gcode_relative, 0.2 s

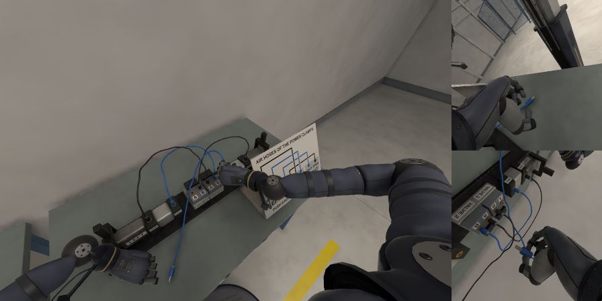R 525 -129 247, 96 -1 -28, -1 100 -8, 2, tips 19 34 106, 19 58 107, 6 45 63, -10 43 56, -22 42 51. L 279 199 76, 0 -13 -99, 48 87 -12, 16, tips 17 -25 106, 17 -69 108, 6 -44 74, -10 -40 66, -21 -39 60. Base. Camera 128 -22 746, 68 -19 -71, -27 -96 0

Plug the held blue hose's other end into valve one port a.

T1 G91 G1 X14.8 Y-6.5 Z-17.2 A0.9 B-1.4 C-9.4 S0.0
T2 G91 G1 X7.1 Y-19.4 Z-5.8 A3.7 B2.8 C1.8 S16.0
